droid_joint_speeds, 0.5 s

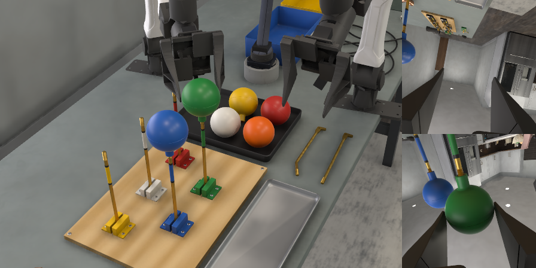R joints 38 10 110 -31 96 0, 505 24 253, 85 53 1, -53 85 0, 75. L joints 9 -6 101 19 91 1, 501 231 266, 91 -13 -40, 14 99 -1, 75. Camera 1339 392 842, -73 -32 -60, -37 93 -4

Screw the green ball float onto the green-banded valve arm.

[-0.01, 0.27, -0.33, 0.07, 0.03, 0.00, 0.00, 0.00, 0.00, 0.00, 0.00, 0.00, 0.00, 0.00]
